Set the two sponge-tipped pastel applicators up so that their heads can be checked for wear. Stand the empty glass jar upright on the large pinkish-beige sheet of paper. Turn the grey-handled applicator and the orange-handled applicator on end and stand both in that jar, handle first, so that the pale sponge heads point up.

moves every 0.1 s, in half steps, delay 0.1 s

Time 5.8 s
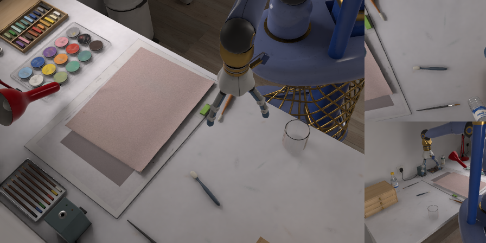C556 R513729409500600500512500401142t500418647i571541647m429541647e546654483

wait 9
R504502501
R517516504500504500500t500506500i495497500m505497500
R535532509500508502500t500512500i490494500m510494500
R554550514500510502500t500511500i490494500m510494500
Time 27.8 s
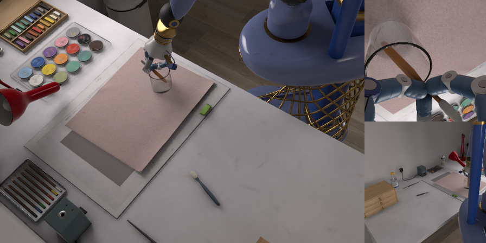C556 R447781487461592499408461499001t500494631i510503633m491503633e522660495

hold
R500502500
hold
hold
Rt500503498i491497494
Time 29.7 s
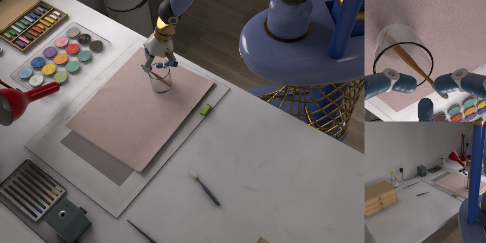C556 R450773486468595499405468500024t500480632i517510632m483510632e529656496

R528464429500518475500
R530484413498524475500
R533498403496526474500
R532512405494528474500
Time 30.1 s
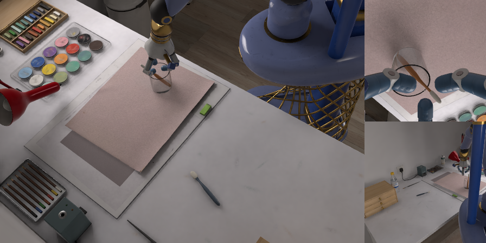C556 R457767470486599502402485515024t500480633i518510632m483510632e529658488

R532524405494528474500
R530532406492526475500
R529538408490526475500
R531540409488526474500
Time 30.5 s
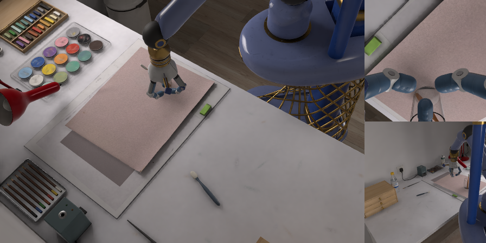C556 R464772449505600498406505535024t500480633i518510632m483510632e523668478

R529540408487526476500
R531540409487528478500
R531540409485528480500
R531540409483526479500
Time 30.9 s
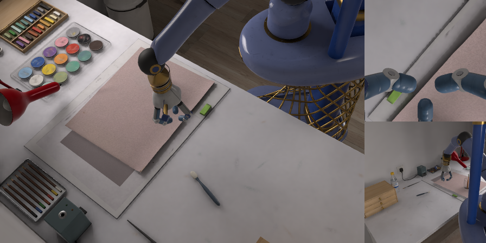C556 R472781429521597488418524552024t500480633i518510632m483510632e517678472

R531540411480526481500
R531540411480528481500
R531540411480528483500
R529542410480528483500
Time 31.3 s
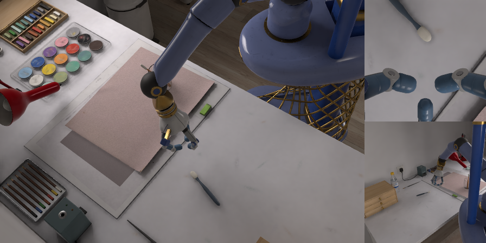C556 R479789409531590471435543563024t500480633i518510632m483510632e513688467

R528540414479528484500
R523532432482522489500
R516522454485516492500e496522491
R506510477e499510496
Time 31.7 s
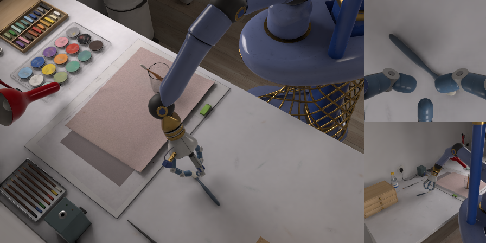C556 R485797392534582455451557567024t500480633i518510632m483510632e511696464

hold
hold
R500500500
R500502500
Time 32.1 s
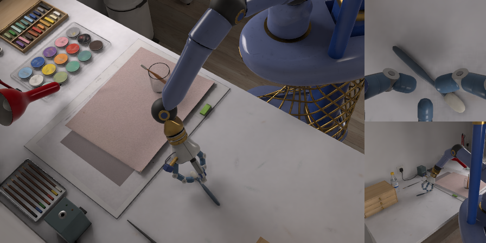C556 R486798390534581452453559566024t500480633i518510632m483510632e511696464

R504510501
R506520501500498500500
R506526501
R504526501
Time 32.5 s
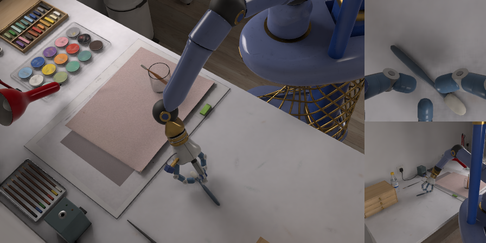C556 R486801390534581452453559566024t500480633i518510632m483510632e510698463

R502518500
R502512500
hold
R500504500
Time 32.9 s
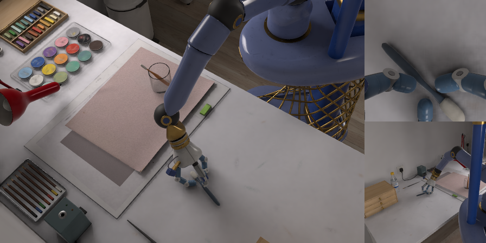C556 R487804390534581452453559566024t500480633i518510632m483509632e509700463

R500504500i499500501m500501501
hold
Rt500503500i498500501m502500501
Rt500505500i495498500m504499500
hold
Rt500504500i495498500m505498500
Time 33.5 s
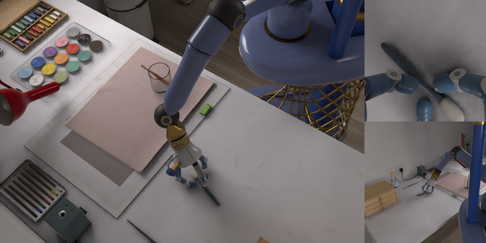C556 R487804390534581453453558566016t500484633i514508633m485507632e509700463

Rt500504500i495498500m504499500
Rt500504500i495498500m504499500
Rt500504500i495498500m504499500
Rt500504500i495498500m504499501
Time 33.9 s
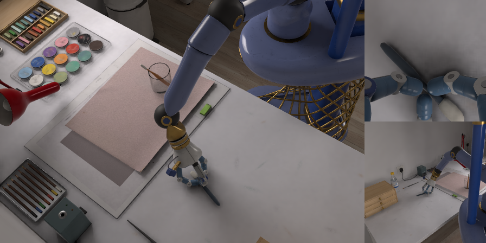C556 R487804390534581453453559566007t500489632i510505633m489505632e509700463

Rt500504500i500500499m500501500
Rt500505500
Rt500501500i497499498m502500499
Rt500501499i494497497m505498498
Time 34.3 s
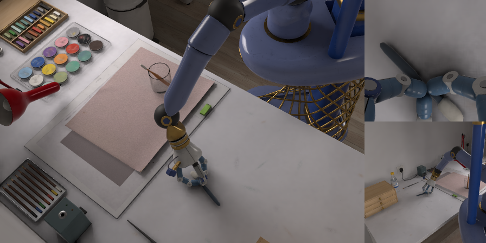C556 R487804390534581453453559566004t500494632i510505633m489505633e509700463

Rt500502497i491496495m508497496
Rt500504496i490495493m509496494
Rt500503497
hold
